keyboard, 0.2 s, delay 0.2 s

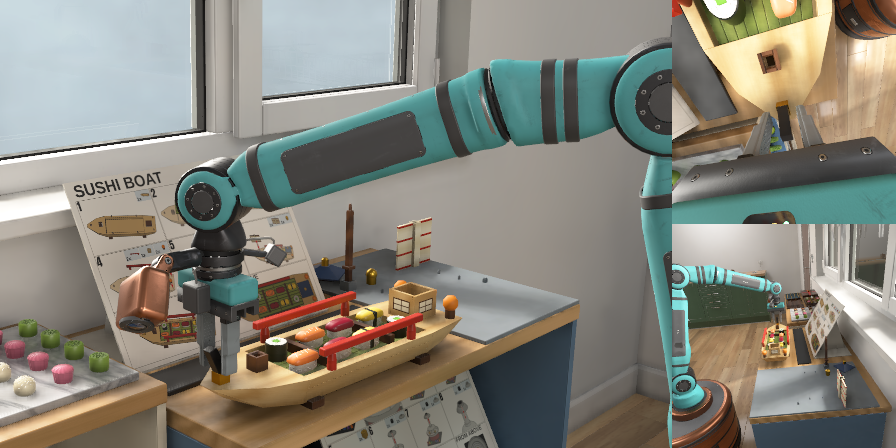R -144 514 1243, 0 100 0, 71 -1 -70, 34. Camera 596, 1 25 97, 100 -2 0

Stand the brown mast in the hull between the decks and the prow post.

> d3 r24 w4
